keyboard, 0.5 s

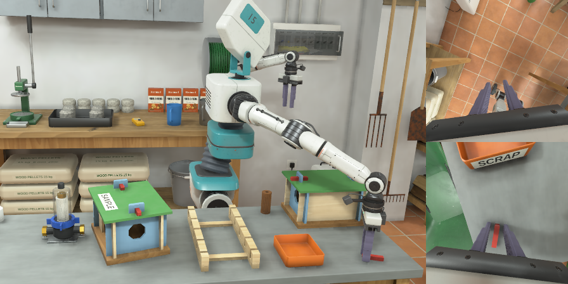R 545 778 1380, 0 100 0, 21 0 98, 36. L 424 484 2429, 0 100 -1, 68 -1 -74, 36. Base. Camera 1592, 1 28 96, 100 -4 0

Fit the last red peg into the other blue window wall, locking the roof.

R> x36
